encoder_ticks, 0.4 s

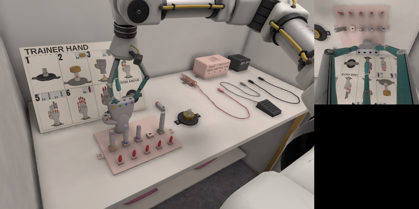R joints 114 32 -96 111 98 -87 20, 587 -53 170, 10 -1 -99, 52 86 4, 64, tips 0 -38 200, 33 19 199, -33 19 199. Torso joints 256. Camera 68 182 525, 67 -48 -56, -54 -84 8
3346,2409,957,3315,3168,1055,2277,64,0,-38,200,33,19,199,-33,19,199,256

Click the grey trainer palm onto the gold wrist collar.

3335,2406,952,3319,3154,1066,2283,64,0,-39,200,34,20,200,-32,19,199,256
